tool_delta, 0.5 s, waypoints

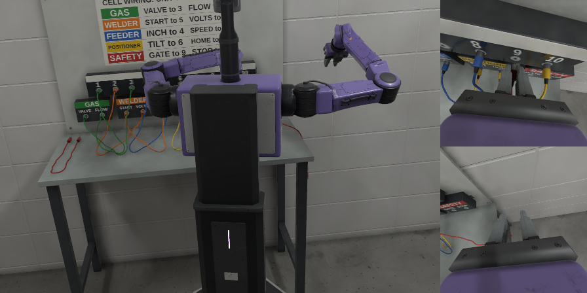R 452 522 2004, -8 71 70, 99 1 10, 30. L 11 597 2082, -7 71 70, 100 0 10, 15. Base. Camera 1628, -2 41 91, 100 6 0

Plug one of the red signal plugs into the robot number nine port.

R500500500 L500500500499500501486 B500500500
